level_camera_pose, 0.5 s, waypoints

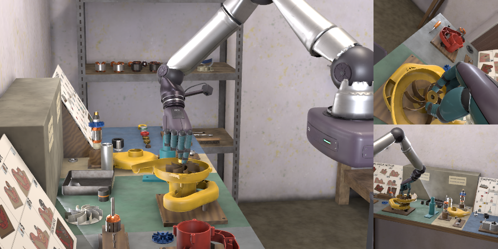R -7 469 1574, -2 100 1, 22 1 -98, 11, tips 16 28 125, 16 63 125, 7 45 63, -10 43 56, -22 41 51. Base. Camera 604, 0 23 97, 100 -1 0
R498617644498600501522501402011t500500500i500500500m500500500r500500500l500500500 B500500500

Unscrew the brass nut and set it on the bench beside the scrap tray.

R499617644499600500591500458000t502521494i503479492
